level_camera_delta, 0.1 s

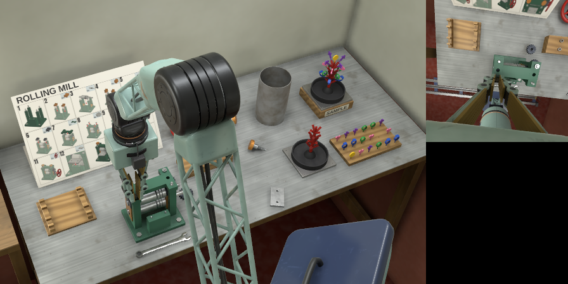R -156 1431 1096, 0 100 0, 91 0 42, 12. Base. Camera 1611, 3 74 67, 100 -4 0

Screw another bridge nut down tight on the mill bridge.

R499500502500540500495 B500500500
